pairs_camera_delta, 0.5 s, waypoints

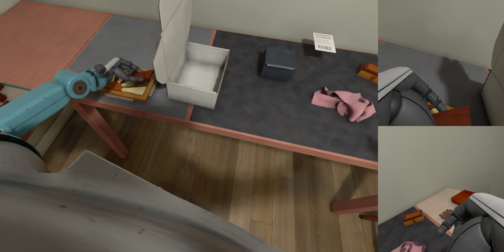R 576 25 359, -27 -39 88, 94 -28 16, 24, tips 15 19 124, 15 74 125, 6 44 74. L -179 -184 656, 80 14 59, 21 85 -48, 12, tips 15 -27 124, 15 -66 125, 7 -44 68. Base. Head 26 60. Camera 546, 0 -50 -87

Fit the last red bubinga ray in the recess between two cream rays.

R: position x=+0 y=+0 z=+0 grip=-1 thumb thumb_x=+0 thumb_y=+0 thumb_z=+0 index index_x=+0 index_y=+0 index_z=+0 middle middle_x=+0 middle_y=+0 middle_z=-1 | L: position x=+1 y=+13 z=+20 rotation rx=+0.1 ry=-0.9 rz=-1.4 grip=-12 thumb thumb_x=+0 thumb_y=-4 thumb_z=-1 index index_x=+1 index_y=+3 index_z=-1 middle middle_x=+0 middle_y=+0 middle_z=+0 | head pan=-0.1 tilt=+0.0
